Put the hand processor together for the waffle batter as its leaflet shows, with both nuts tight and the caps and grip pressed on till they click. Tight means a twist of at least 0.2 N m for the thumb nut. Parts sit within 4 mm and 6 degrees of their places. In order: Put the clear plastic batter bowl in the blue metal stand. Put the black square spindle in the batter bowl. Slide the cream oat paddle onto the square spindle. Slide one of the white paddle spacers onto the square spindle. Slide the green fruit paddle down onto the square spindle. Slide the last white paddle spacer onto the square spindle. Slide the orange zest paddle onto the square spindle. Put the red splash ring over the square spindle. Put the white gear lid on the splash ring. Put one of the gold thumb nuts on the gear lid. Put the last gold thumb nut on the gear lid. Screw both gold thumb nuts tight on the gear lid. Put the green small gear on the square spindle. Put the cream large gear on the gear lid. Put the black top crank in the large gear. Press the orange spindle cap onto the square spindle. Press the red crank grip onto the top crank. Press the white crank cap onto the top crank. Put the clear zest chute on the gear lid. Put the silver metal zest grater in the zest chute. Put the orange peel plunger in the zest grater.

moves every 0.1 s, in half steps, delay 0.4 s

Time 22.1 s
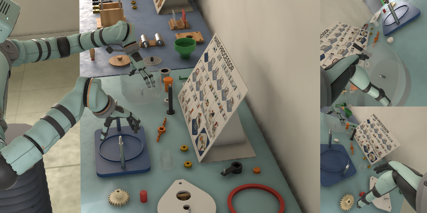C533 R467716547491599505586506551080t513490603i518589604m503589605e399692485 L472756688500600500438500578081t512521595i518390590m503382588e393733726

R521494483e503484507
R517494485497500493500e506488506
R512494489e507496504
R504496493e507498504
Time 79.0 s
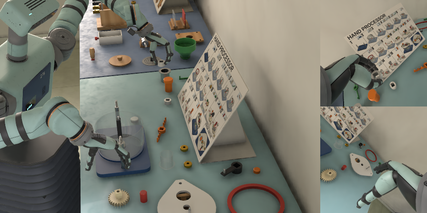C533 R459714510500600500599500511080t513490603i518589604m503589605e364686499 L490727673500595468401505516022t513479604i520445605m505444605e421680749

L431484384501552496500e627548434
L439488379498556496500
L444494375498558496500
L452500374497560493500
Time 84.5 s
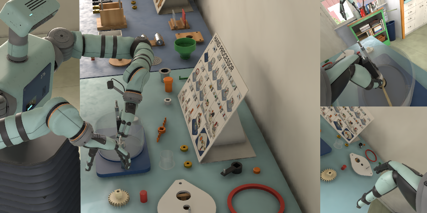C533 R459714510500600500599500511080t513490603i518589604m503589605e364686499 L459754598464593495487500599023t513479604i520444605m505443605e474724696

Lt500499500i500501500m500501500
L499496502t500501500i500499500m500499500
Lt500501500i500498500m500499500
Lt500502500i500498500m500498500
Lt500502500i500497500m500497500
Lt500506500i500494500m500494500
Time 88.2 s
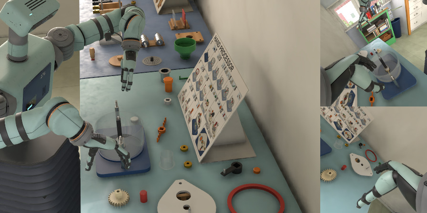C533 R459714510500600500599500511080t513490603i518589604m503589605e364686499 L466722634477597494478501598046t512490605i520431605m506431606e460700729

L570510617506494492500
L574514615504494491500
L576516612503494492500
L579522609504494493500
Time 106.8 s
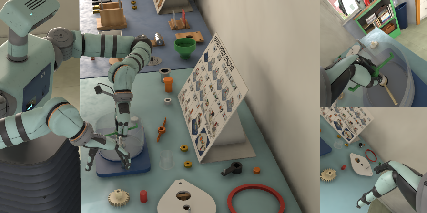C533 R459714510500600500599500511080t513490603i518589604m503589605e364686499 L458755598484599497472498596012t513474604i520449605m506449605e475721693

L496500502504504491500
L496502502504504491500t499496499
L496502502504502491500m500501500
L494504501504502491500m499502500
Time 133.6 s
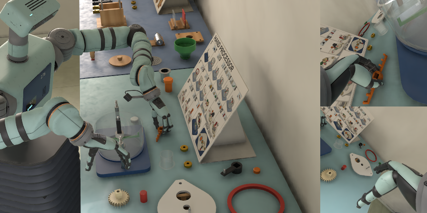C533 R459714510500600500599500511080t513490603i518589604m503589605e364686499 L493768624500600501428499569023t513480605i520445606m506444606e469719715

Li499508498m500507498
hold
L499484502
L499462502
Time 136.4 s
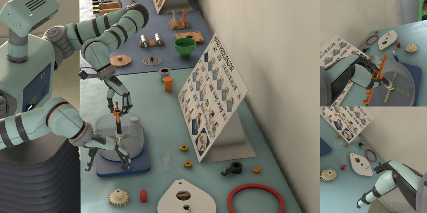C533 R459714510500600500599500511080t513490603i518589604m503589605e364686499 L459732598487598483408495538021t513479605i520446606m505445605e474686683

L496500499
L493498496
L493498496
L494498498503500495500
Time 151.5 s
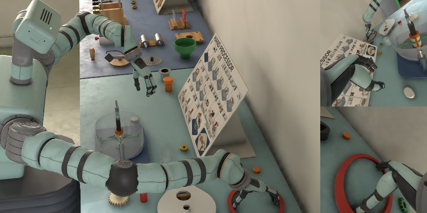C533 R560771528501600500599499514080t513476596i518604595m504603596e469714497 L479736638500600499427500568040t513487605i520434606m505435606e421704715

R487448508489500502500t503485487i500506495m499515491
R486430507491498503500t504483486i500507495m499516491
R486422507494492501500t504482484i501507494
R477416516498480499500t505480482i501508494m499517490e493462488
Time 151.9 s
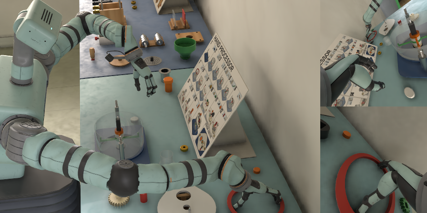C533 R560771528500600499599501514080t510478594i517607592m504606591e469713497 L479736638500600499427500568040t513487605i520434606m505435606e421704715

R465414523500470500500t505478481m499518490e488460482
R452420528501464503500t506477479i501508494
R442428536502460501500t505475477i501509494m499519489
R435438543502458501500t504474474i502509493m499520487
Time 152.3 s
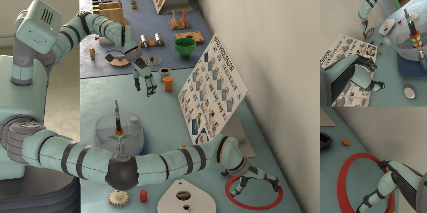C533 R557757530499600493598502519080t511478594i517607591m504606591e468704494 L479736638500600499427500568040t513487605i520434606m505435606e421704715

R428448546501456503500t504473472i502510492m499521486
R423458549501456503500m499522485
R422464551502456501500t504473471i502512491m499523484
R421468553502456501500t505473470i502512490m498524483
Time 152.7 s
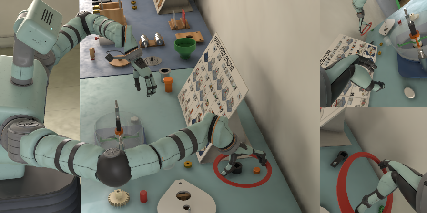C533 R548742535501600493591502542080t513478595i517607591m504606593e464699489 L479736638500600499427500568040t513487605i520434606m505435606e421704715

R419474552501458503500i502513490m498525483
R419478552501458503500t505472469i502513489m498526482
R417480555502458501500t505472468i502514488m498526481
R417484555502458501500m498526480e502496504
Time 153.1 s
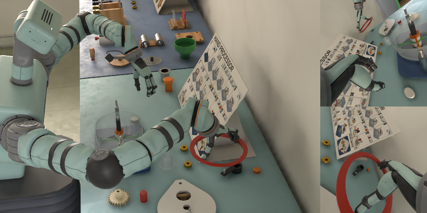C533 R532733546503600494572502569080t513477595i517607592m504605593e459695484 L479736638500600499427500568040t513487605i520434606m505435606e421704715

R417488555501456503500t505471466i502514488m498526479e508496510
R417490555501456503500t506470465i503514487m498526478e511500512
R417492555501458503500t506470466e515500517
R417494555501458503500t510470466i504515487m499526477
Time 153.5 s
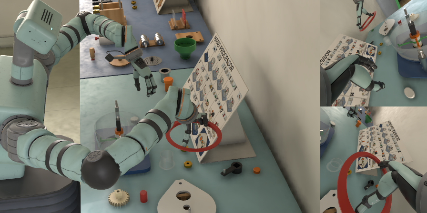C533 R512728559506600495543502590080t511479596i517608591m504607593e457694482 L479736638500600499427500568040t513487605i520434606m505435606e421704715

R415496554502456501500t511470466i505515487
R415500554502456501500i505515486m500526476
R417502555501456503500
R417504555501454503500t511469465i506515485m500525476
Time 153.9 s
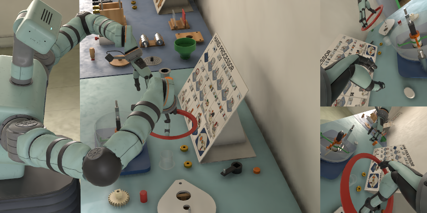C533 R495726571506600496512503599080t504479595i516608591m503608593e460693485 L479736638500600500427500568040t513487605i520434606m505435606e421704715

R418510553501452503500t512468465
R422516551502450501500t514468466i507515486
R428520546502452501500m501524477
R447524532502466501500i507514486
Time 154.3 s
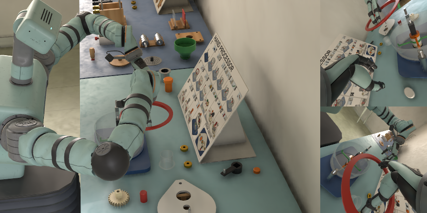C533 R476727583507600498478503598080t501481596i516609590m503610592e465694493 L479736638500600500427500568040t513487605i520434606m505435606e421704715

R468524519502478501500t513467465
R483514508t513467465i507514485
Rt513467465i507514486
R497498498500500500500t513467465
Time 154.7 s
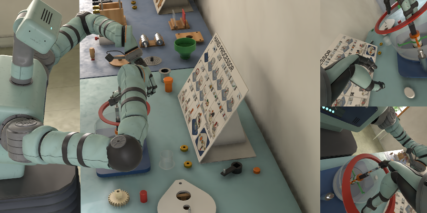C533 R460731593507600501446503584080t501482596i517610590m503611591e472699504 L479736638500600500427500568040t513487605i520434606m505435606e421704715

R499498497t513467465
Rm499524478
Rt513467465
R498500499
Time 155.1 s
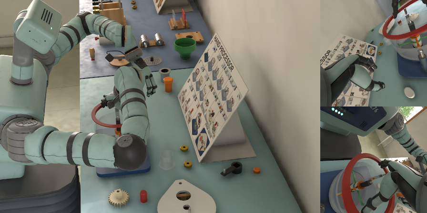C533 R458734595506600502440502580080t501482596i518610589m504611590e473701506 L479736638500600499427500568040t513487605i520434606m505435606e421704715

R497514501t513467465
R496528499m498524479
R497530498503500499500
R498528499t513467465
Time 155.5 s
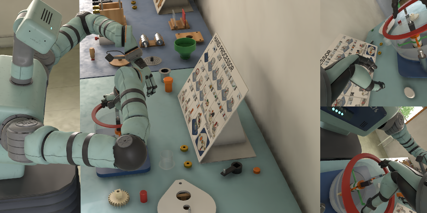C533 R458734595506600502440502580080t501482596i518610589m504611591e473701506 L479736638500600499427500568040t513487605i520434606m505435606e421704715

R498522499m498523479
R497516498t513467465i507514487
R497512498
R498508499t513467465m497523479
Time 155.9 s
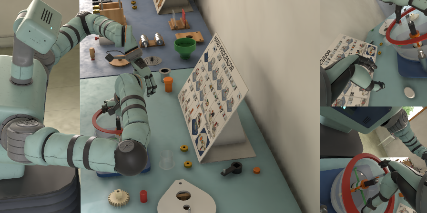C533 R458741595507600503440502580080t501482596i518610589m504611591e473706505 L479736638500600499427500568040t513487605i520434606m505435606e421704715

R498506499
R498506499t513467465
hold
Rt513467465
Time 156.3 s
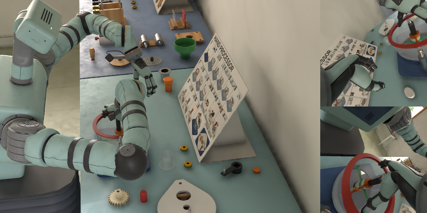C533 R458745595507600503440502580080t501482596i518610589m504611591e473708505 L479736638500600499427500568040t513487605i520434606m505435606e421704715

hold
Rt513467465i508514487m497523480
hold
R498500499t513467465
hold
R500500500t513467465
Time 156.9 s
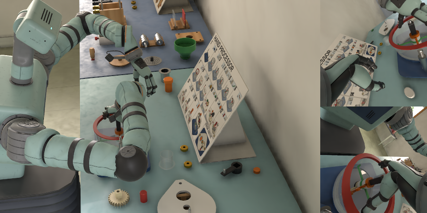C533 R458746595507600503440502580080t501482596i517610590m504611591e473709505 L479736638500600499427500568040t513487605i520434606m505435606e421704715

hold
Rm497522480
Rt513467465
Rt511476483i504504497m498510494
Rt512489496i501496503m500495505
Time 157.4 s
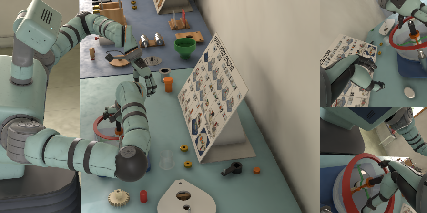C533 R458746595506600503440502580080t501482596i517610590m504611591e473709505 L479736638500600499427500568040t513487605i520434606m505435606e421704715

Rt510493498i501495504m500491508
R498500496t507495498i500494504m501495504
R498496496t505498499i500495504m500494504
R498482496t503499500i499495504
R498466496t502500501
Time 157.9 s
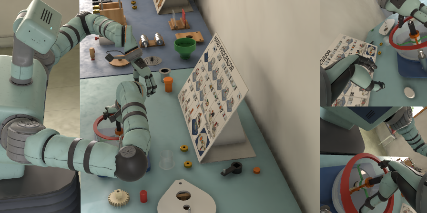C533 R458746596506600503440501580080t507479597i518607592m503607594e473709505 L479736639500600499427500568040t513487605i520434606m505435606e421704715

R498446496t501502501i500496502m500497501
R498434496t501515505i500487505m500492502
R498440499t502529507i500479506m500488502
R498454499t500496498i500503498m500503499
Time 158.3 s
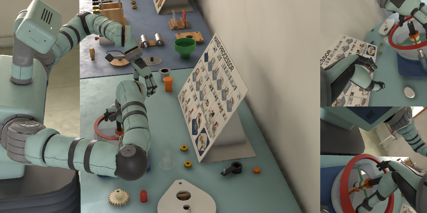C533 R458744596507600503440502580080t512480598i518601597m503600599e473707505 L479736639500600499427500568040t513487605i520434606m505435606e421704715

R498472499i500511496
hold
hold
hold
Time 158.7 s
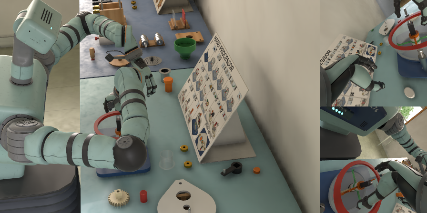C533 R458732595507600503440502580078t513498604i518585603m503591601e472699506 L479736638500600499427500568040t513487605i520434606m505435606e421704715

hold
hold
hold
R498500499
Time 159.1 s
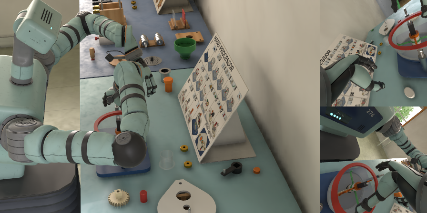C533 R458730595507600503440502580080t513480598i518599598m503600599e472698506 L479736638500600499427500568040t513487605i520434606m505435606e421704715

hold
hold
hold
hold
Rt500502502i501497502m501498501
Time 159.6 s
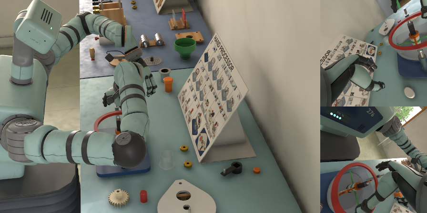C533 R458730595507600503440502580080t513480598i518599598m503600599e472699506 L479736638500600499427500568040t513487605i520434606m505435606e421704715

Rt501505503i502494504m501495503
Rt501508505i502491506m502492505
Rt502508504m501492505
Rt500505502m501494503
Rt499503501
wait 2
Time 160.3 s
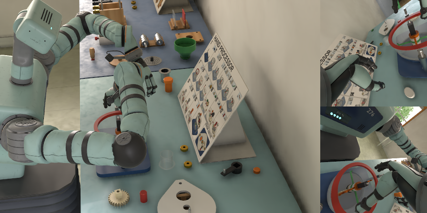C533 R458730595507600503440502580080t513485601i520592603m505594603e472699506 L479736638500600499427500568040t513487605i520434606m505435606e421704715

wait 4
R509478487499506502500t500507501i500494501m500497500
R523460472501512503500t500510501i500492501m500491500
R550460447502518504500i500493501m500488500
R574468422502524504500t500506500i500494500m500495500
